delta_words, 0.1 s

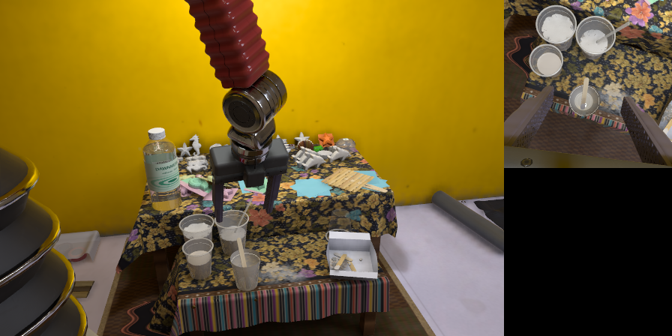R -35 436 732, -12 92 38, 96 1 28, 90. Camera 803, -2 43 90, 100 4 0

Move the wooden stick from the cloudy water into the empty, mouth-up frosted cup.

R right 2 up 15 near 6 tipaway 0 open 2
